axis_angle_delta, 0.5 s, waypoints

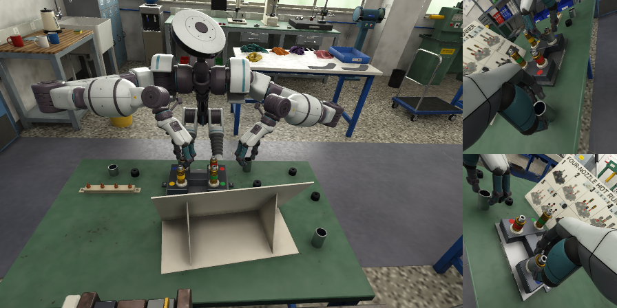R 602 -64 97, 0 0 -100, 77 64 0, 27, tips 21 35 152, 34 82 154, 9 82 154. L 553 204 63, 0 0 -100, -65 76 0, 39, tips 21 -28 153, 34 -88 154, 9 -88 154. Base. Camera 1422 32 717, -81 9 -58, 7 100 6

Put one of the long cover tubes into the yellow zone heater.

right position: -0.1 -0.2 3.0; gripper: 3.4; thumb: 0.0 -0.4 0.0; index: 0.0 0.4 0.0; middle: 0.0 0.5 0.0
left position: 0.1 0.0 0.0; rotation: -0.01 0.01 1.00 1.0; gripper: 1.3; thumb: 0.1 -1.5 -0.2; index: -0.1 0.9 -0.1; middle: 0.0 1.0 -0.1
base: 0.0 0.0 0.0
